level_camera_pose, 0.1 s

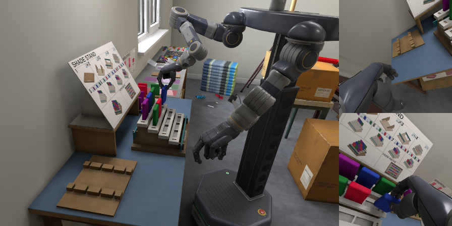R -3 406 1035, -15 99 3, -95 -15 28, 12, tips 15 34 124, 23 60 125, 6 60 125, -10 43 56, -22 42 51. L 154 463 567, 0 100 0, 98 0 18, 58, tips 15 -10 124, 24 -84 126, 7 -83 126, -10 -40 66, -21 -39 60. Base. Camera 644, 2 47 88, 100 -5 0
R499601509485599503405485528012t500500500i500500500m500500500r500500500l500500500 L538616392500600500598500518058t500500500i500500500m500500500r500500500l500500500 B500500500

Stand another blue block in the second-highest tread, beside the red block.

R498604504483599502403483518000t501517494i499491496m500492496r499499500l501499500 Ll501500500
